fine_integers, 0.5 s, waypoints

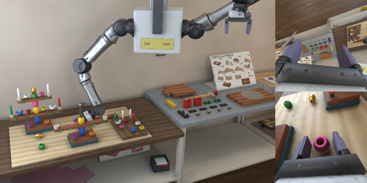R 238 -515 44, 46 -80 -37, -87 -50 0, 58. L 405 414 719, 0 0 -100, 0 -100 0, 94. Base. Camera 1999 90 1037, -92 -10 -39, -11 99 0
23801,-51496,4422,19206,-11104,13019,5777,40509,41440,71858,-31411,-14,-7,9400,0,0,0

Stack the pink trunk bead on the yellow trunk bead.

24061,-51847,4062,19232,-11121,12996,3277,40510,41441,71857,-31413,-14,-6,9400,5,-5,1
